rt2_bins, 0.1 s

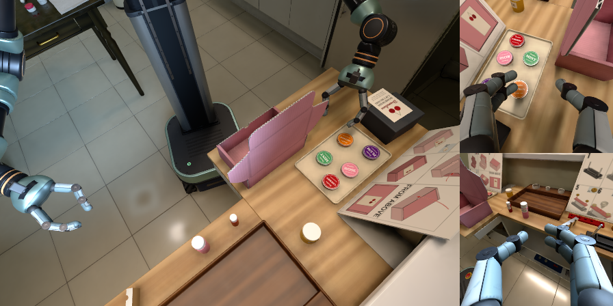R 551 -316 180, 59 69 -42, 76 -65 2, 26, tips 0 -22 145, 12 21 147, -12 21 147. L 470 414 105, 43 -49 -76, -79 -61 -5, 62, tips 0 40 146, 12 -39 147, -12 -39 147. Base. Camera 831 39 731, -49 5 -87, 29 95 -11

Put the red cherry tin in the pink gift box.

0 128 128 128 128 128 128 202 128 128 128 128 128 128 128 128 128 143 124 123 132 129 126 130 128 128 128 128 128 128 128 128 128 128 128 128
